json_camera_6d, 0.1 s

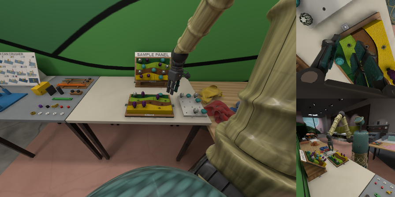R 163 -58 670, -1 76 65, -74 43 -51, 34. Base. Head -28 41. Camera 535, 0 -76 -66
{"arm": {"position": [0.163, -0.058, 0.670], "rotation": [0.670, 0.489, -0.559, -0.742, 0.430, -0.514], "gripper": 0.034}, "base": [0.000, 0.000, 0.000], "head": [-0.488, 0.714]}

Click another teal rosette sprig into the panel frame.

{"arm": {"position": [0.222, -0.070, 0.692], "rotation": [0.846, 0.350, -0.403, -0.534, 0.552, -0.641], "gripper": 0.034}, "base": [0.000, 0.000, 0.000], "head": [-0.487, 0.714]}
